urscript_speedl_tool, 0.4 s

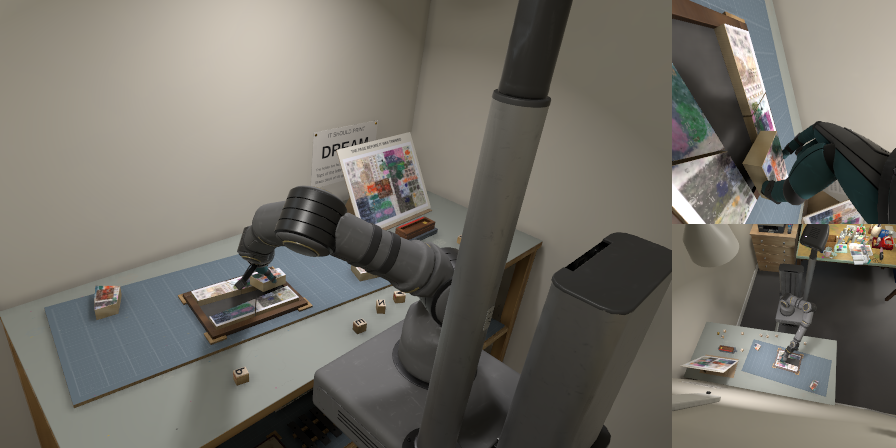R -118 670 992, 43 85 31, -59 0 81, 22, tips 13 15 104, 12 62 105, 5 37 53. Base. Camera 738, 3 46 89, 100 -7 0

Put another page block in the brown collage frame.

speedl(in_tool([0.017, 0.001, 0.028, 0.02, -0.02, 0.01]), a=5)
rq_move(232)
set_thumb([0.000, -0.005, 0.003])
set_index([0.001, 0.005, 0.003])
set_middle([0.000, 0.000, 0.000])
set_base([0.000, 0.000, 0.000])
